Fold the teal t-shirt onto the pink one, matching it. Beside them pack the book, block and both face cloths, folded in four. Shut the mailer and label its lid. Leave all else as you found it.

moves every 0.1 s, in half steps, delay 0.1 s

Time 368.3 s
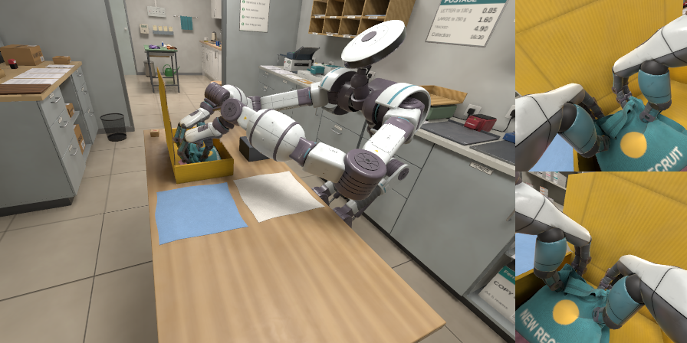C531 R440616480496597478416485449032t521532653i530584654m506584654e502604608 L449615459481597513595515526031t521468653i530416655m506416654e582587398

R498494496487500519500t500495500i500504500m500505500 L496492500493500524500t500504500i500496500m500496500
R498492496487500523500t500498500i500502500m500502500 L496494500493500526500t500501500i500499500m500498500
R498492494485500523500t501495500i500504500m500504500e513522523 L494492502493500526500t500505500i500496500m500495500e519522491
R498492494485500523500t501498500i500502500m500501500 L494492500492500528500t500502500i500499500m500499500e519522491
R498496496485500523500t500495500i500504500m500504500 L494496500492500528500t501504500i500496500m500496500
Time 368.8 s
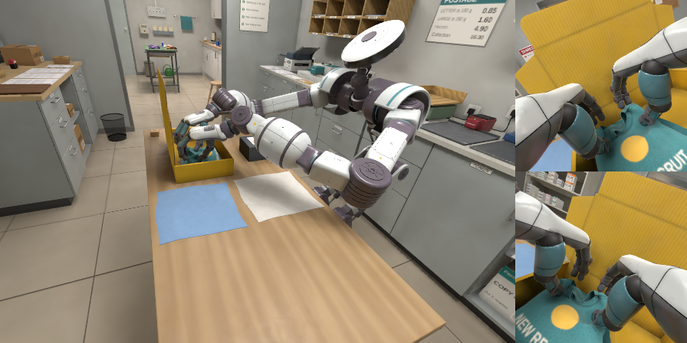C531 R439613478478591466421463452041t521527653i530589654m506589654e506610614 L447613459460591507590537524040t521472653i530412655m506412654e586592396

R496498496487500523500t500498500i500502500m500502500 L496500500495500526500t501501500i500499500m500499500
R496500494489500519500t500498500i500502500m500502500 L494500500495500520500t500503500i500497500m500497500
R494500494491500514500t500501500i500499500m500499500 L492500500495500516500t500501500i499500500m501500500
R492502496493500512500t500504500 L492500500497500514500m501500500
R492504496493500510500t500501500i500500501 L492504498497500512500t500498500i500502500m500502500
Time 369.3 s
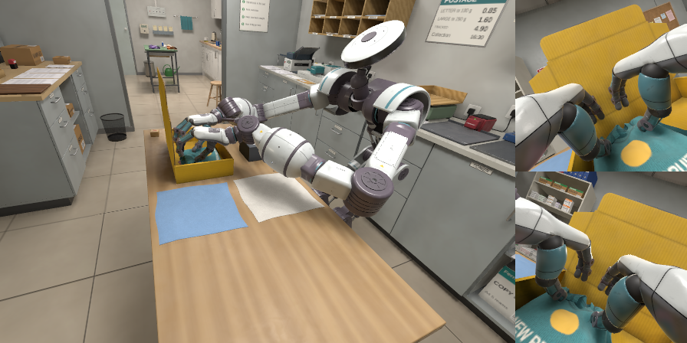C531 R437611476462582457429444457048t521524653i530592654m506592654e509618617 L445611459442582502580556522047t521475653i530409655m506408654e590600396

R494502496493500510500i500501500 L492504496497500512500t500497500m499501500
R494502496493500510500t501508499i500495499m500497499 L494504496497500512500t501491499i500506499m500502499
R496502498496500508500t500501500i500498500m500499500 L496500498t500499500i500502500m500501500
Rt500504500i500497500m500498500 L498500500t500502500i500499500
Rt499497501i500500501m500500501
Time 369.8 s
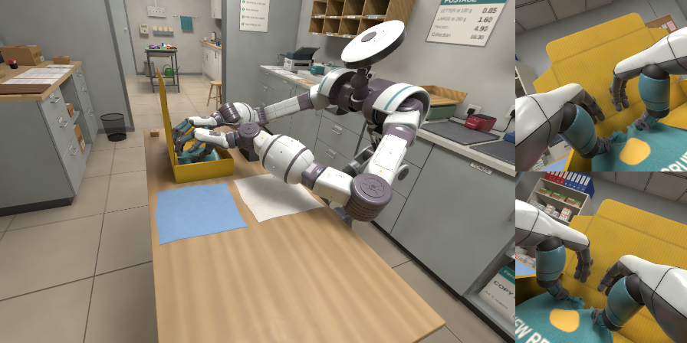C531 R435612475455576452434436460039t522530653i530589654m506589654e512622617 L443611458435576501574564520037t522470653i530413654m506411654e591605396

hold
Rt500498500i500501500
hold
R498502500500502500500t500501500i500498500m500499500 L500502500t500498500i500502500m500502500
R496506502502504498500t500507499i500495499m500497499 L498504498498496498500t500497500m500501500
R496508502504506498500t500502500i500498500m500497500 L498508496496492496500t500501500i501500500
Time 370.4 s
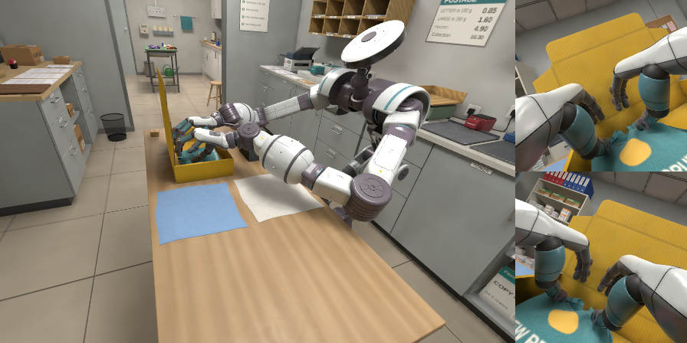C531 R435612475455576453434436461040t521528653i530588655m506589655e512623616 L443612458435576500574564520040t522472653i530412654m506412654e591605397

R494508504506508498500t500501500i500499500m500499500 L498508496496492494500t500498500i500503500m500503500
R494508504506508498500t501509498i500493499m500496499 L498508494498494494500t500497500i500505500m500505500
R494506504t500501500i500498500m500497500e496492500 L498506494e498492500
R494506504t500502500i500497500m500495500 L498508492t500497500i500505500m500505500e502496498
R494504506t499500501i500498500 L499506490t499497500e504500498
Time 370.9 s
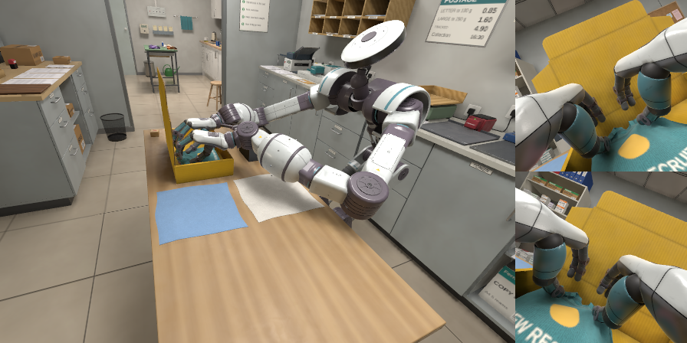C531 R433614476453578458431438462028t522534652i530582654m506584654e511622615 L442614457438578496576561523032t522469653i530417654m506417654e589604398

R494506508i500496500m500495500 L499506490t499497500i500504500m500504500e504502496
R492506508t500503500 L499504490t500496500m500503500e504500496
R494504506i500499500m500499500 L500504492t500496500e504500496
Rt501513497i500493498m500496498 Lt500499500i500501500e502500498
Rt500500501i500499500m500499500 Lt500493498i500506498m500503499
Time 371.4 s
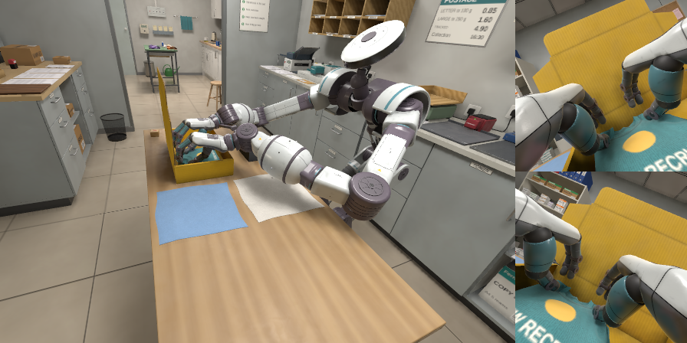C531 R432615478453578458431438462021t522537653i530579654m506579654e511622616 L442615454438578495576561523022t522464653i530422655m506422654e590604397

Rt500501500i500499500m500499500 Lt500499500i500501500m499500500
Rt500509497i500494498m500496499 Lt500497500i500502500m500501500
Rt499498501i500502501m500501501 Lt501492498i500504499m500502499
Rm500502501 Lt500501501i500498501m500499501
Rm500503501 Li500496501m500498501
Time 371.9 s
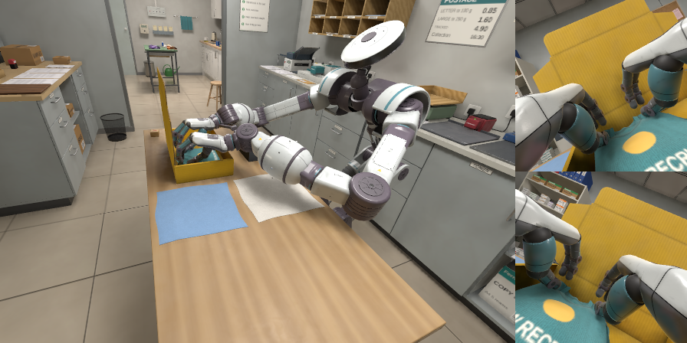C531 R432615478453578458431438462008t522545651i530573653m506575654e511622616 L442615455438578496576561523014t522458652i530426654m506423654e590604397

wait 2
Lt500501500
hold
R500494500500500498500t501499500m500501500 L500494500t500501500i500499500
R502484500502500494500 L500484500502500496500
R502474502504500492500t500498500i500501500m500501500 L502476502502500492500t500501500i500499500m500499500
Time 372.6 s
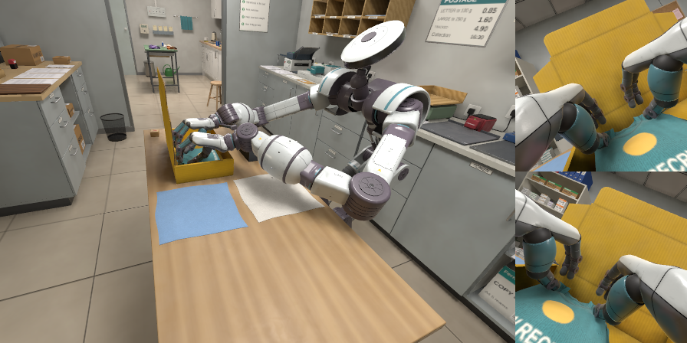C531 R432615478454579458431439462020t521538654i530578655m506579655e511622616 L442614455438578496576561523020t521462653i530422655m506422655e590604397

R506472504504500492500 L504472502503500490500t500501500
R508472504504500492500i500501500m500501500 L506474504503500490500t500502500i500499500m500499500
R508474506505500490500i500501500 L508474504503500490500t500501500e492466496
R510472507505500490500t500499500i500501500m500501500 L510472505503500490500t500501500i500499500m500499500
R512470509504500492500i500501500m500501500 L512470505503500490500i500499500
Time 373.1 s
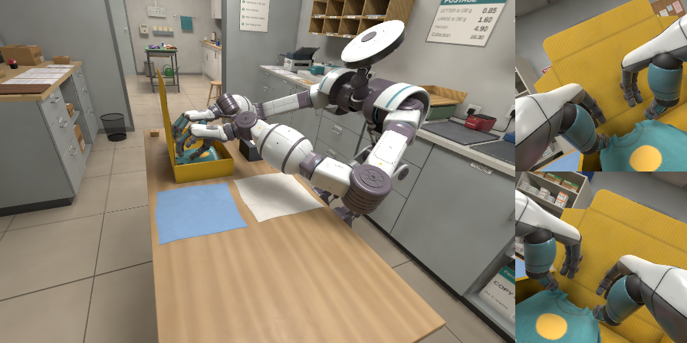C531 R434607480460583462426446459023t521536654i530580655m506580655e508615615 L444607455445584498581554525023t521464653i530420655m506420655e588597396

R511470513507500490500t500497500i500502500m500502500 L516472503503500490500t500502500i500498500m500498500
R509468519509500488500t500497500i500503500m500503500 L520468499503500488500
R512464531509500488500m500502500e489458517 L529464492503500484500t500502500i500498500m500497500
R513460545509500488500t500496500i500504500m500504500 L539460484503502484500t500502500
R515458557509500486500t500498500i500502500m500502500 L549456477503502486500t500502500i500498500m500498500e528454472
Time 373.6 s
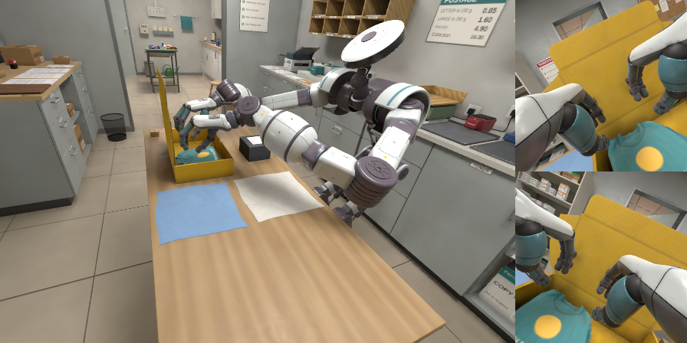C531 R437599485468589467422456456029t521533654i530583655m506583655e505607617 L450599455455589500586544526028t521466653i530418655m506417655e588589394

R516460565509500486500t500496500i500504500m500504500 L558460469503502484500i500498500
R514462571509500486500t500499500i500501500m500501500 L562462465503502484500t501502500i500498500m500498500
R514468577511500487500t500496500i500504500m500504500 L562466462503502484500i500498500
R514474577511502487500t501498500i500501500m500501500e509464551 L564474462503500484500t500502500i500498500m500498500
R512480577509502488500t501495500i500504500m500504500e513466551 L562482462503500484500t500502500i500498500m500498500
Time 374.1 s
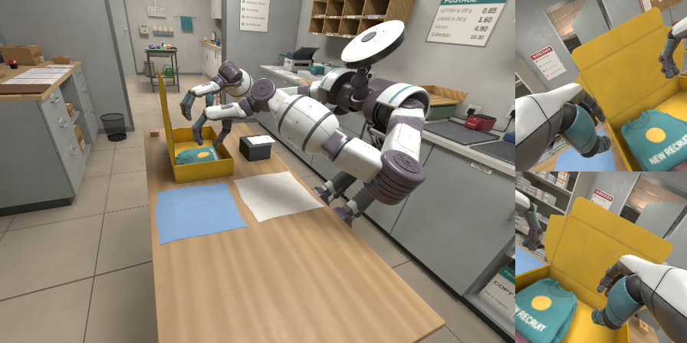C531 R442589505479594475417469453039t521529654i530588655m506588655e506598628 L467589446467594502591532525034t522469653i530415655m506415655e598580386

R512490577509502488500t500498500i500501500m500501500 L560488461503502484500t500503500i500498500m500498500
R510498575509504490500t500496500i500504500m500504500 L558496461501500488500t500502500
R508500575508506492500t500499500i500502500m500502500 L558500463501500490500t500502500i500498500m500498500e551488477
R508500579506508494500t500496500i500505500m500505500 L558502461501500490500i500499500e558486475
R507500583506508494500t500498500i500501500m500501500 L558500459500500492500t500502500i500499500
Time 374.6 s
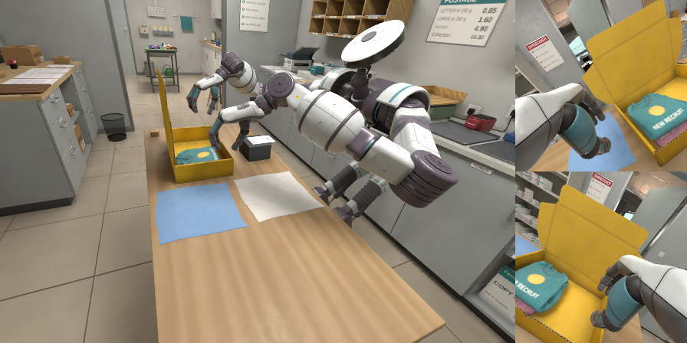C531 R445587525486597482413479455047t521525654i530592655m506592655e511592643 L483587436477597504594521525040t521472653i530412655m506412655e611575379

R505500584506508494500t500495500i500504500m500504500 L561498455500500492500
R505498586506508494500t500498500i500501500m500501500e533476556 L563498456500500492500t500502500i500498500m500499500
R503500588508508494500t500496500i500504500m500504500e537474560 L563500454499498490500i500499500
R502500570506506496500t500493500i500507500m500507500 L548500465
R502500532t500490500i500510500m500510500 L521500481500500496500
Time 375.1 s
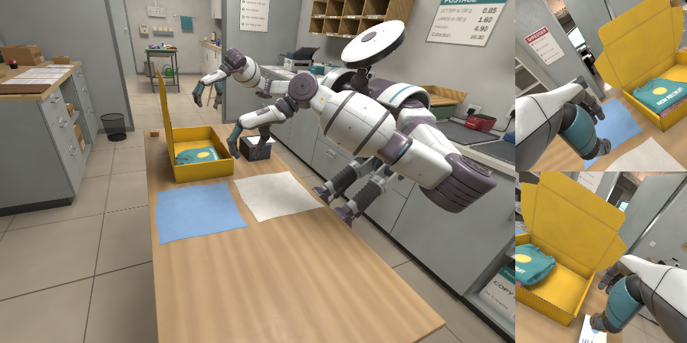C531 R447587549488599489409485461057t521519654i530597655m506597655e520587659 L500587424484599503595515526043t521474653i530410655m505411655e628573374

R500502506
hold
hold
R500498500 L502498502
hold
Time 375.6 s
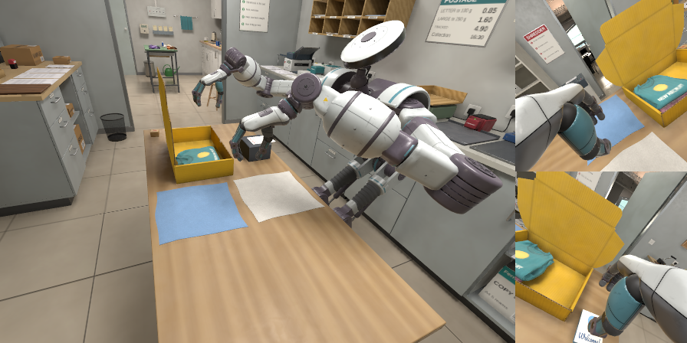C531 R447588551489599489409486461074t521511654i530605655m505605655e522586662 L501588422485599503596514526043t521474653i530410655m505410655e631573373

R500498502
hold
hold
hold
R494514508502498498500t500498500i500502500m500501500
R487528515504496496500
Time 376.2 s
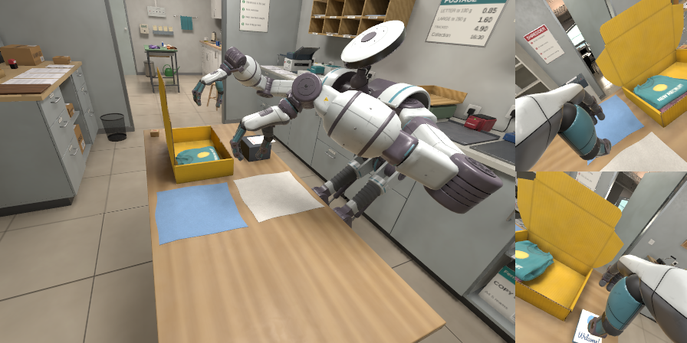C531 R447587551489599490409486461074t521511654i530605655m505606655e522586662 L502587423485599503596514526043t521474653i530410655m505410655e631573373

R483536519504494494500t500495500i500504500m500505500
R485536517504494494500t500498500i500502500m500502500
R487536515506496496500t500496500i500504500m500505500
R487536513506496496500m500502500
R487536511506496496500t500495500i499505500m500505500
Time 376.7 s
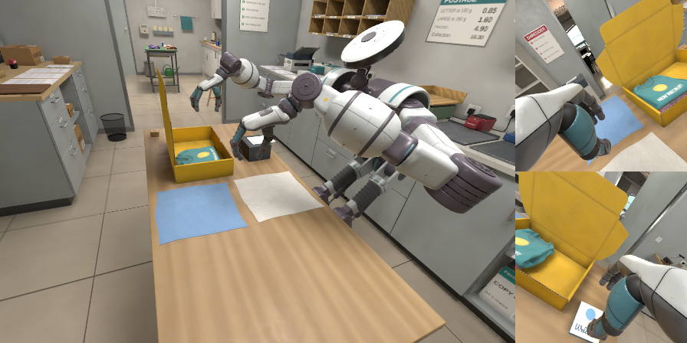C531 R443596556494600494410491456083t521506654i530610655m505609655e524587663 L502587423485599503596514526043t521474653i530410655m505410655e631573373

R489538509504494496500t500497500i499502500m500502500
R492538508504494496500t500495500i500504500m500505500
R492538508504496496500t500497500
R494538506t501495500i500506500m500506500
R494540506502500498500t501497500i500503500m500503500e508506506
